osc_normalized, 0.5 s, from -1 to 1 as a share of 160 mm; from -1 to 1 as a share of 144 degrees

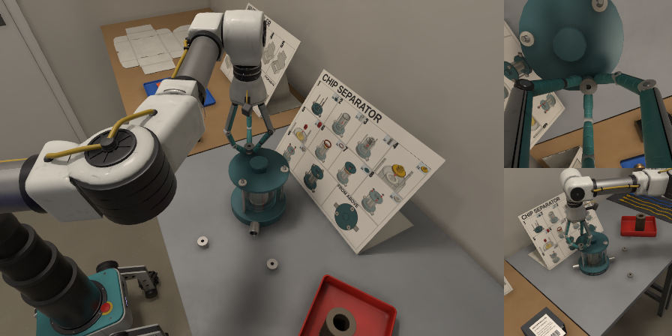R 656 -111 171, 0 -1 -100, -58 82 0, 22, tips 0 -17 199, 16 8 199, -15 9 198. Base. Camera 421 -658 705, 28 64 -72, 91 -41 -1

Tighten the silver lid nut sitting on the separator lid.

[0.003, -0.006, -0.002, 0.000, -0.002, -0.445, 0.92, 0.000, 0.036, -0.015, -0.052, -0.013, -0.025, 0.042, -0.027, -0.018, 0.000, 0.000, 0.000]
